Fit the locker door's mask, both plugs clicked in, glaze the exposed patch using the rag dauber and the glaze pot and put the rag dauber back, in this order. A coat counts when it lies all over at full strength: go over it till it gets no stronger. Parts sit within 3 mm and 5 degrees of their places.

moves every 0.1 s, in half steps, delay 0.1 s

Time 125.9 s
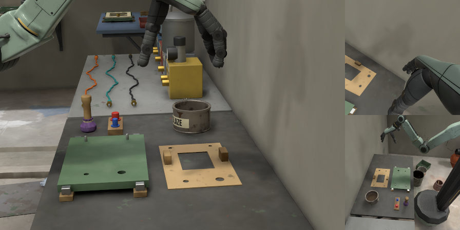C518 R502549490500600500600500505115t519487648i527625649m505626650r484626645e408546502

hold
R500504500
R500516500e500516500
R500532500e500534500
R500546500e498544500
R500550500e496546502
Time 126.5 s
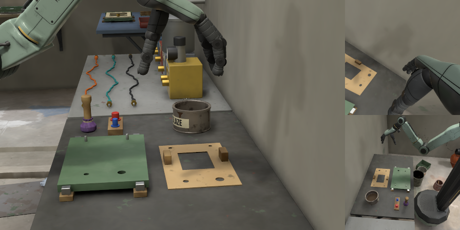C518 R502554490500600500600500505115t519487648i527625649m505626650r484626645e407549502

R500548500e498544502
R500542500e500542500
R500540500e500540500
R500538500e500540500
R500540500e500540500
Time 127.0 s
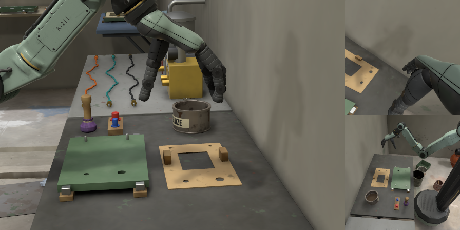C518 R502567490500600500600500505115t519487648i527625649m505626650r484626645e407562502

R500536500e502540500
R500526502e506536498
R500512502e506520498
R500502500
hold
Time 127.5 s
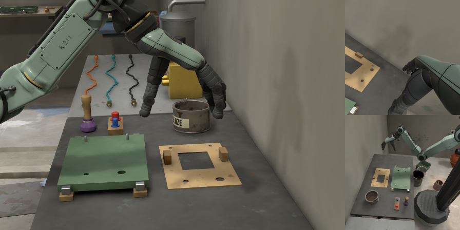C518 R502574490500600500600500505115t519487648i527625649m505626650r484626645e408571502

hold
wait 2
Rr500499500
Ri501500500m501500500r500479501
Ri503500500m502500500r500444487
Rm503500500r502427452
